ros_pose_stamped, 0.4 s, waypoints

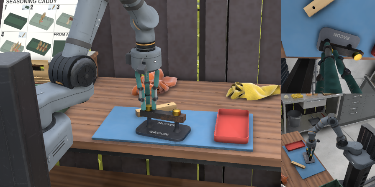R 464 -224 104, -1 0 -100, 74 -67 0, 26. Camera -795 -570 674, 89 26 -37, 26 -96 -5
pose: {position: {x: 0.4638, y: -0.2240, z: 0.1044}, orientation: {x: -0.913, y: -0.407, z: 0.003, w: 0.000}}
gripper: {position: 0.0257}

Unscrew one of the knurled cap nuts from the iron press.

pose: {position: {x: 0.4638, y: -0.2239, z: 0.1042}, orientation: {x: -0.638, y: -0.770, z: 0.003, w: -0.001}}
gripper: {position: 0.0226}
